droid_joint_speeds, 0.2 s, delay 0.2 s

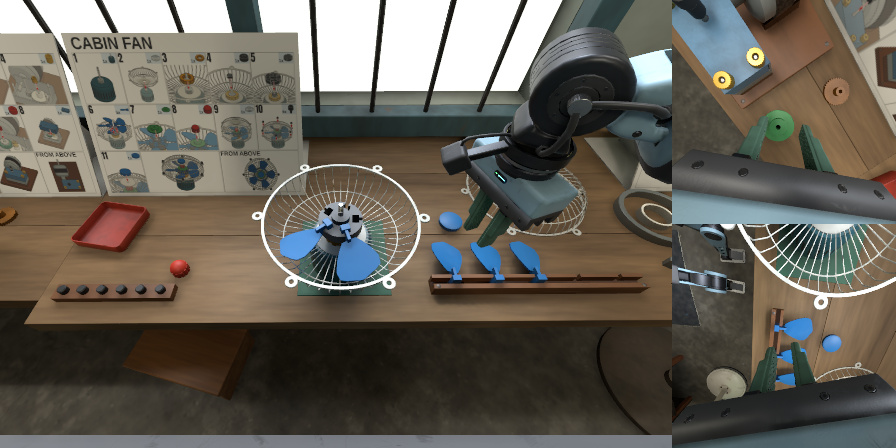R joints 131 48 -98 115 -81 86 -44, 458 -202 920, -2 3 -100, 94 35 -1, 21. L joints 108 81 -85 72 82 -71 -143, 487 686 843, 18 17 -97, 69 -72 0, 44. Torso joints 366. Base. Head 0 52. Camera 204 0 1260, 62 0 -79, 0 -100 0

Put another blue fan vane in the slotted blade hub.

[0.07, 0.45, -0.19, -0.01, -0.07, -0.01, -2.11, 0.81, 0.07, 0.03, 0.04, 0.03, -0.01, -0.07, 0.00, 0.60, -0.029, 0.000, 0.000, 0.00, 0.00, 0.00]
